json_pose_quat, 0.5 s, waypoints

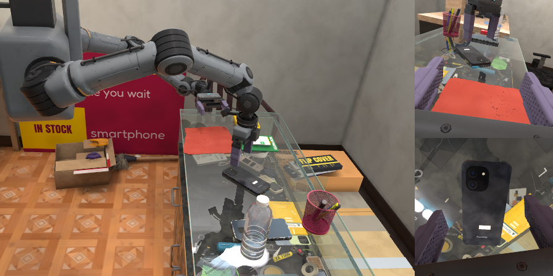R 621 -227 1045, 0 0 -100, 71 71 0, 94. L 613 74 1067, 0 -100 0, -100 0 -1, 94. Base. Camera 162 -1214 1723, 28 82 -50, 96 -27 9
{"right": {"position": [0.621, -0.227, 1.045], "rotation": [0.002, 0.382, 0.924, 0.001], "gripper": 0.094}, "left": {"position": [0.613, 0.074, 1.067], "rotation": [0.499, 0.497, -0.503, 0.501], "gripper": 0.094}, "base": [0.000, 0.000, 0.000]}

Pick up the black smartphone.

{"right": {"position": [0.642, -0.258, 0.988], "rotation": [0.001, 0.490, 0.872, 0.000]}, "left": {"position": [0.614, 0.074, 1.067]}}
